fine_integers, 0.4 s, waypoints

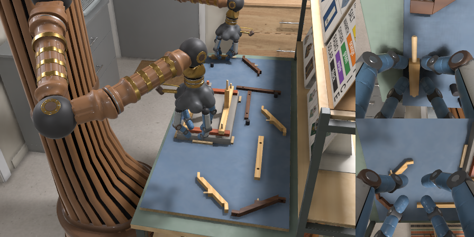R 544 -339 221, 0 0 -100, 71 71 0, 38, tips 0 -29 179, 28 0 179, 0 29 179, -28 0 179. L 523 500 36, -17 -1 -98, 76 -64 -12, 37, tips 0 28 178, 29 0 179, 0 -28 179, -28 0 178. Base. Camera 759 -1334 1052, -21 76 -61, 97 22 -5
54377,-33880,22128,-12003,-29020,-34,3804,0,-2882,17882,2828,48,17872,18,2882,17909,-2844,-34,17901,52301,49974,3644,-27810,-12991,2508,3681,0,2802,17811,2882,-44,17851,-3,-2839,17872,-2846,-30,17850,0,0,0

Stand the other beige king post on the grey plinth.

54351,-33919,22129,-12005,-29021,-34,3746,0,-2893,17884,2819,43,17876,10,2873,17913,-2874,-24,17915,52176,50008,3516,-27789,-12997,2471,2793,0,2415,17818,2483,-42,17852,-3,-2339,17872,-2446,-30,17850,-1,-1,1
